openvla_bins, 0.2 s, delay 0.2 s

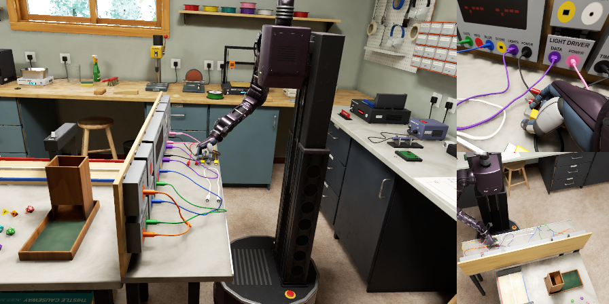R -109 41 1465, -1 98 -20, -100 -3 -7, 13, tips 13 21 104, 13 58 105, 5 37 63, -8 34 56, -18 33 50. Base. Camera 611, 6 -93 -38

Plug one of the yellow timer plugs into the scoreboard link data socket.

128 128 128 128 128 128 42 128 129 128 128 128 128 128 128 128 128 128 128 128 128 128 128 128 128
